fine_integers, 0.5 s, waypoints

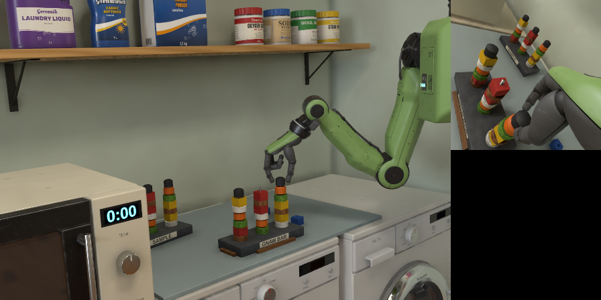R 472 -190 184, 0 0 -100, 99 -16 0, 18, tips 14 23 125, 16 68 126, 7 45 69, -10 42 62. Base. Camera 587 1205 508, 3 -99 -17, -100 -2 -5
47223,-18995,18357,-23871,-20399,-13,1805,1401,2343,12493,1593,6814,12550,678,4481,6925,-1030,4246,6190,0,0,0

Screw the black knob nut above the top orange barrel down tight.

47251,-19018,18284,-23884,-20386,3,190,125,3634,12409,2858,5612,12411,676,4476,6888,-1029,4244,6154,2,0,0
